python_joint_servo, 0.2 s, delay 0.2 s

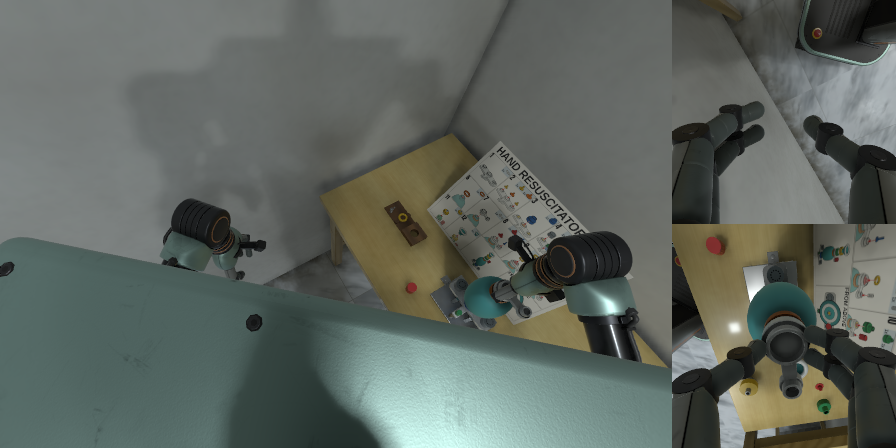R joints -19 31 129 26 -104 72, 317 -328 970, 4 -6 -100, 60 -80 7, 32, tips 0 -24 145, 12 26 147, -12 25 147. L joints -27 15 128 13 -100 19, 271 276 918, 0 0 -100, -99 -17 0, 34, tips 0 26 145, 12 -25 147, -12 -25 147. Torso joints 866. Base. Camera 110 11 1605, 41 8 -91, 20 -98 0
right.servo_j([-0.328, 0.546, 2.256, 0.459, -1.823, 1.252])
right.gripper.move(0.032)
right.move_thumb(0.000, -0.024, 0.145)
right.move_index(0.012, 0.026, 0.147)
right.move_middle(-0.012, 0.025, 0.147)
left.servo_j([-0.467, 0.259, 2.234, 0.232, -1.745, 0.333])
left.gripper.move(0.034)
left.move_thumb(0.000, 0.026, 0.145)
left.move_index(0.012, -0.025, 0.147)
left.move_middle(-0.012, -0.025, 0.147)
torso.move(0.866)
base.move(0.000, 0.000, 0.000)

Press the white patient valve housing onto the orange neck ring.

right.servo_j([-0.317, 0.578, 2.278, 0.494, -1.841, 1.278])
right.gripper.move(0.047)
right.move_thumb(0.000, -0.032, 0.144)
right.move_index(0.012, 0.033, 0.147)
right.move_middle(-0.012, 0.032, 0.147)
left.servo_j([-0.466, 0.258, 2.234, 0.231, -1.745, 0.333])
left.move_thumb(0.000, 0.026, 0.146)
left.move_middle(-0.012, -0.025, 0.146)
